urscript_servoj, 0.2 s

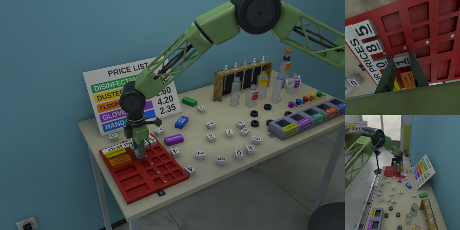R joints -9 60 73 0 48 -28, 1036 160 846, 0 0 -100, -60 80 1, 32. Torso joints 676. Base. Camera 787 985 1540, 12 -84 -52, -99 -13 -2
servoj([-0.1617, 1.0407, 1.2710, 0.0059, 0.8328, -0.4838])
rq_move(175)
set_torso([0.676])
set_base([0.000, 0.000, 0.0000])

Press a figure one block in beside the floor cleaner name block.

servoj([-0.1617, 1.0505, 1.2721, 0.0059, 0.8210, -0.4839])
rq_move(254)
